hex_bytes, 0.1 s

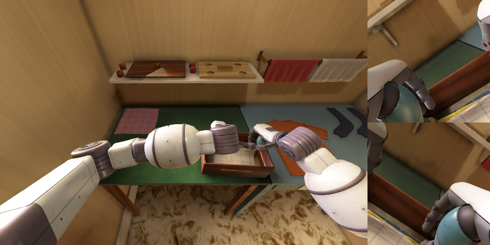R 340 562 404, 1 99 14, 3 -14 99, 16, tips 22 40 153, 30 76 155, 6 76 154. L 160 560 420, 1 99 14, -6 14 -99, 16, tips 22 -40 153, 30 -76 155, 6 -77 154. Base. Head 0 46. Camera 682, 0 72 70, 100 0 0

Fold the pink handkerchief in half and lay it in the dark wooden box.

80D83179084780C7EFD198047D57FB7FF82680080082780078E76C7A67B77F47DED1C8008278008037D67FD8007D9800800800800800800
